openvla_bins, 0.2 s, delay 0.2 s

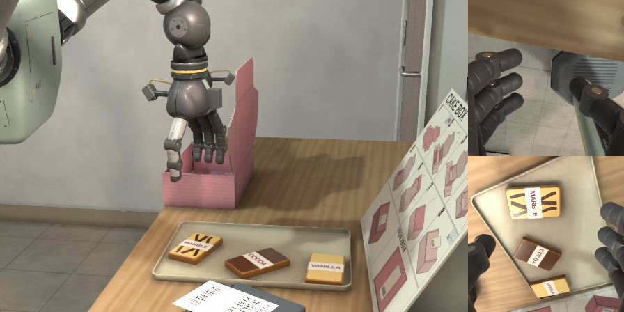R -71 11 1125, 2 96 29, 45 -27 85, 94, tips 0 -57 145, 23 55 147, 0 55 147, -23 55 147. L -92 -81 1671, 2 95 31, -7 31 -95, 42, tips 0 31 145, 23 -29 147, 0 -29 146, -23 -28 146. Base. Camera 508, -2 -95 -30

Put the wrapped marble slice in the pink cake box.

128 139 126 128 129 128 219 128 126 128 128 130 128 128 130 128 128 130 128 128 128 127 128 128 128 85 128 128 128 128 128 128 128 128 128 128 128 128 128 128 128
